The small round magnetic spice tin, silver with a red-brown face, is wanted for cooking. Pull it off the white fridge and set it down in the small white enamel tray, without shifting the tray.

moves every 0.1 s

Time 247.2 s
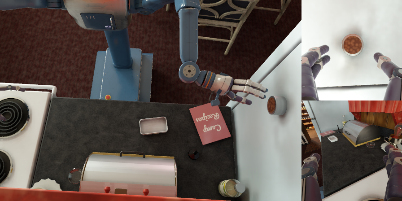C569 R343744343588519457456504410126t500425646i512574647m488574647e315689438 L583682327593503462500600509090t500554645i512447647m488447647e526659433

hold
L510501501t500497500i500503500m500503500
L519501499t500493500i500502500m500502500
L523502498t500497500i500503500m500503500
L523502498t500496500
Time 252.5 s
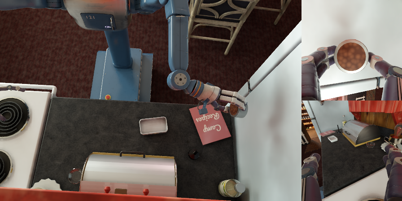C569 R343744343588519457456504410126t500425646i512574647m488574647e315689438 L571700323590528466472596504055t500536645i512464646m488464646e516659427

L468531508498496518500
L468531507498497518500
L469532507498497518500
L470532507498497518500
L469532507498497519500
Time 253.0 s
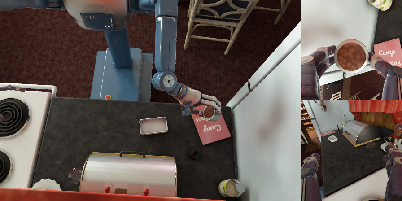C569 R343744343588519457456504410126t500425646i512574647m488574647e315689438 L553719326578555469442581498055t500536645i512464646m488464646e508657425

L469532507498497518500
L469531507497497518500
L468533508498497518500
L470532507498497518500
L470533507498497519500
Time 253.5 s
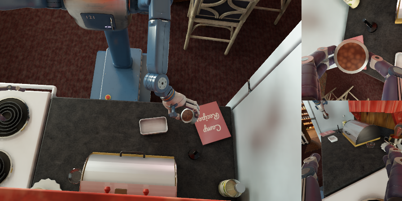C569 R343744343588519457456504410126t500425646i512574647m488574647e315689438 L534738328557576470419557490055t500536645i512464646m488464646e504657424

L470532507497498518500
L470532507497498518500
L470531507498497518500
L470532507498497518500
L470534507497497518500
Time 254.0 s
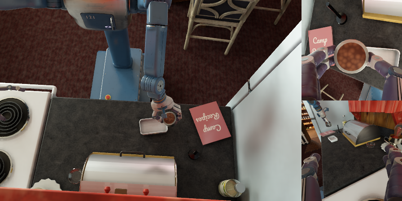C569 R343744343588519457456504410126t500425646i512574647m488574647e315689438 L516757331531590469405527483055t500536645i512464646m488464646e502658422

L470534507497497518500
L473534507498498517500
L481532506498499513500
L489531505499499508500
L496525504499500504500
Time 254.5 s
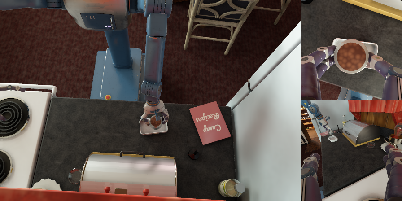C569 R343744343588519457456504410126t500425646i512574647m488574647e315689438 L502776333508594467402501479055t500536645i512464646m488464646e502663416

L500517504
L502508504500500500500
hold
hold
hold
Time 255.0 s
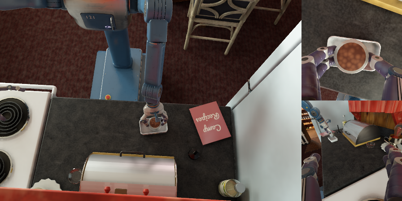C569 R343744343588519457456504410126t500425646i512574647m488574647e315689438 L502781333507594466402500479055t500536645i512464646m488464646e502666413

hold
L500501503
L498502503
L497503503
L498503503
L501504503
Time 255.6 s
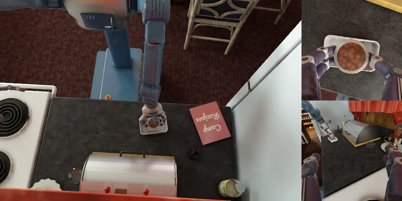C569 R343744343588519457456504410126t500425646i512574647m488574647e315689438 L500782333507594466402500479055t500536645i512464646m488464646e501667412

L502504504
L502505504
L502505504
L502505503
L502504503
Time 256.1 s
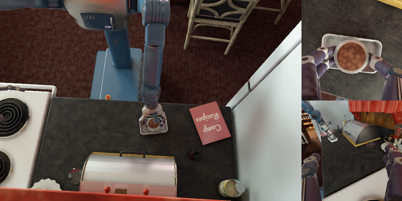C569 R343744343588519457456504410126t500425646i512574647m488574647e315689438 L500786333507594467402500479055t500536645i512464646m488464646e501668411

L502505504500500500500
L502505504
L502505504
L502505504
L502505504
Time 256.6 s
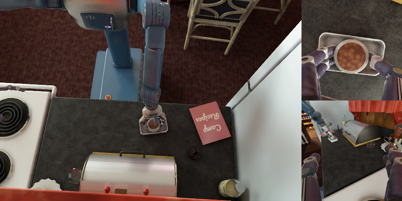C569 R343744343588519457456504410126t500425646i512574647m488574647e315689438 L500789333506594467402499479055t500536645i512464646m488464646e501670409

L502504503
L502504504
L502504504
L502499504
hold
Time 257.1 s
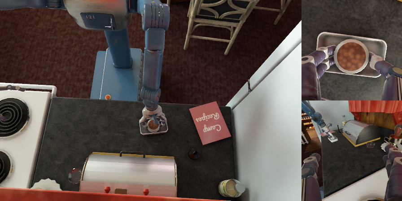C569 R343744344588519457456504410126t500425646i512574647m488574647e315689438 L500790333507594467402500479055t500536645i512464646m488464646e501671409

hold
hold
hold
hold
Lt500478495i500518497m500518497
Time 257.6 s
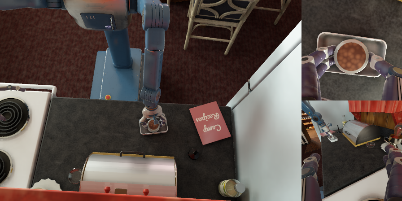C569 R343744343588519457456504410126t500425646i512574647m488574647e315689438 L500790333506594467402499479055t500536645i512464646m488464646e501671409

Lt500492498i500507499m500507499
Lt500501500i500499500m500499500
Lt500503500i500497500m500497500
Lt500504500i500495500m500495500
Lt500511500i500489500m500489500
hold
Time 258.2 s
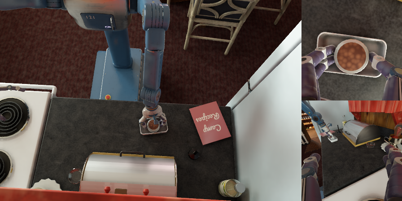C569 R343744343588519457456504410126t500425646i512574647m488574647e315689438 L500790333506594467402499479067t500542645i512459647m488459646e501671409

Lt500507500i500494500m500494500
Lt500502500
hold
L502499504
L502494504
L502488503
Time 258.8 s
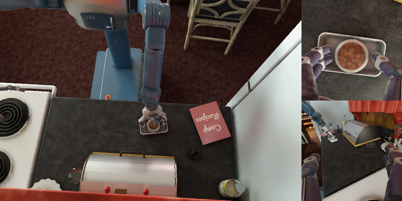C569 R343744343588519457456504410126t500425646i512574647m488574647e315689438 L500789333506594467402499479079t500549645i512453647m488453646e501670409

L501481503
L501475503
L501471504
L501469505
L501470505
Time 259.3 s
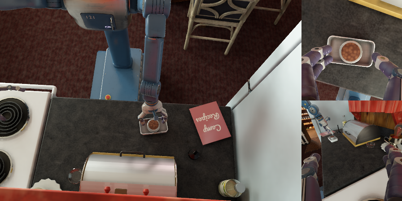C569 R343744343588519457456504410126t500425646i512574647m488574647e315689438 L500774333506594466402499479079t500549645i512453647m488453646e501663416

L501472505
L501477505
L501484504
L502491503
L502496502
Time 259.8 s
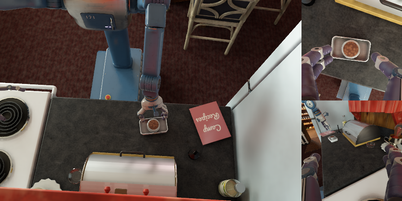C569 R343744343588519457456504410126t500425646i512574647m488574647e315689438 L500765334507594467402500479079t500549645i512453647m488453646e501658422

hold
hold
hold
hold
hold
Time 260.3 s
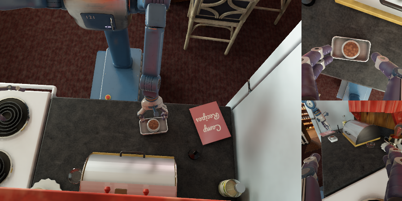C569 R343744343588519457456504410126t500425646i512574647m488574647e315689438 L500765334507594467402500479079t500549645i512453647m488453646e501658422

hold
hold
hold
hold
hold
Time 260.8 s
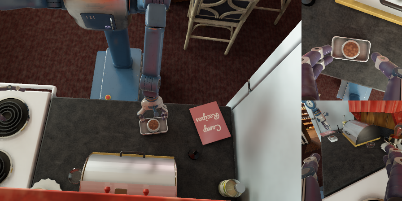C569 R343744343588519457456504410126t500425646i512574647m488574647e315689438 L500765334507594467402500479079t500549645i512453647m488453646e501658422

done
